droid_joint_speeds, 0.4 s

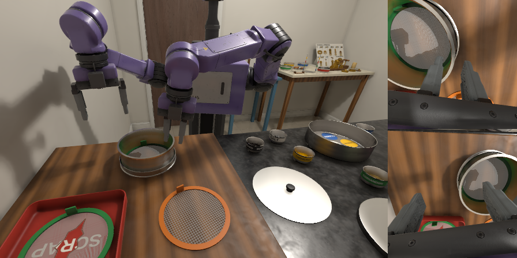R joints 130 51 70 88 -19 -129 54, 511 -287 158, 0 1 -100, -48 88 1, 94. L joints 130 -6 57 65 -8 -88 79, 511 -98 86, 0 -13 -99, 0 99 -13, 31. Torso joints 610. Base. Camera 966 -9 370, -87 -6 -49, -8 100 2

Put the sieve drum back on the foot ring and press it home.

[0.00, 0.00, 0.00, 0.00, 0.00, 0.00, 0.00, 0.00, 0.15, 0.17, 0.08, -0.05, 0.18, -0.37, 0.08, 0.01, 0.000, 0.000, 0.000, 0.000]
